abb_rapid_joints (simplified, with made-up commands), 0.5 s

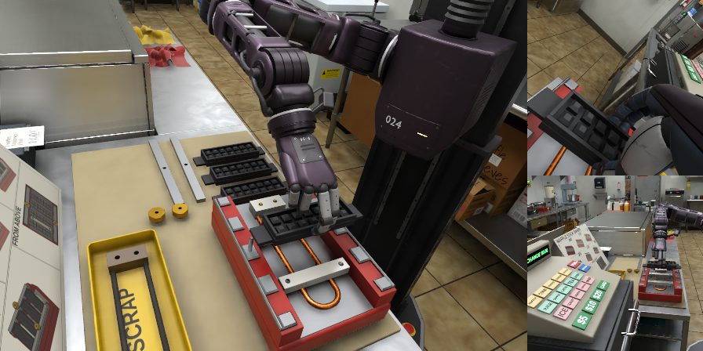R joints 107 37 -103 111 99 -39 5, 460 23 145, 3 12 -99, 36 92 12, 38, tips 12 15 104, 20 65 105, 5 65 105, -8 36 47, -18 35 42. Torso joints 578. Base. Camera 797 207 484, -62 -51 -60, -70 71 11
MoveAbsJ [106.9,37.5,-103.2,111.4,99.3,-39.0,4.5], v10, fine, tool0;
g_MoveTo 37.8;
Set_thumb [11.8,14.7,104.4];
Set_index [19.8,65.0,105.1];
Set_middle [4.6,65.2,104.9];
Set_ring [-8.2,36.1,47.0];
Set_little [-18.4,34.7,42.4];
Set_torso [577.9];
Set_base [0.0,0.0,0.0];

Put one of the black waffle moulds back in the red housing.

MoveAbsJ [103.2,23.8,-104.1,99.7,95.0,-36.1,8.6], v200, fine, tool0;
g_MoveTo 23.0;
Set_thumb [16.3,54.2,88.1];
Set_index [17.8,44.3,99.8];
Set_middle [4.5,44.5,97.9];
Set_ring [-8.3,35.7,46.8];
Set_little [-18.1,34.7,42.4];
Set_base [0.1,0.0,0.0];
